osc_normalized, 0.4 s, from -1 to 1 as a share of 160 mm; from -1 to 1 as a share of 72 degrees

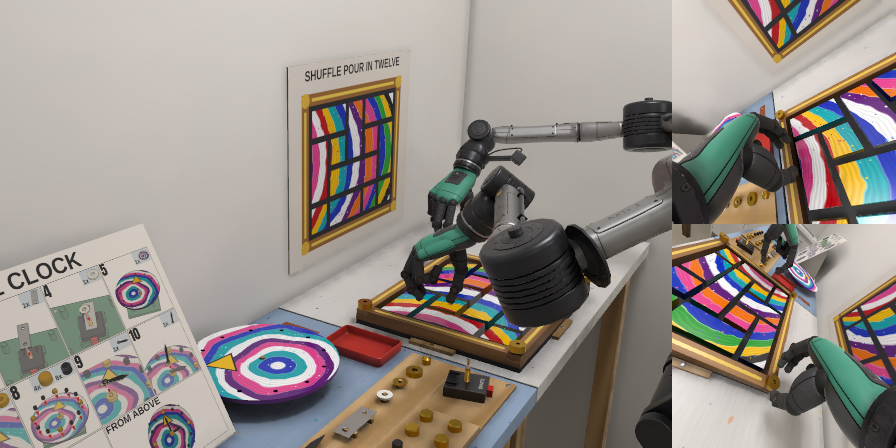R 591 -219 66, 1 4 -100, 15 99 4, 36, tips 15 21 124, 24 72 125, 7 72 125, -10 41 66, -22 39 60. L 477 99 78, 1 -1 -100, -98 -18 0, 35, tips 15 -22 124, 24 -72 125, 6 -72 126, -10 -40 66, -21 -39 60. Base. Camera 7 1138 574, 51 -80 -32, -84 -55 1

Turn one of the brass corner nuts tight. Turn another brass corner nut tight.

[0.003, -0.002, -0.010, -0.001, -0.004, 0.005, 0.25, 0.000, 0.000, 0.000, 0.000, 0.000, 0.000, 0.000, 0.000, 0.000, 0.000, 0.000, 0.000, 0.000, 0.000, 0.000, 0.373, 0.069, 0.000, -0.003, -0.003, 0.450, 0.27, 0.000, 0.000, 0.000, 0.000, 0.000, 0.000, 0.000, 0.000, 0.000, 0.000, 0.000, 0.000, 0.000, 0.000, 0.000, 0.000, 0.000, 0.000]
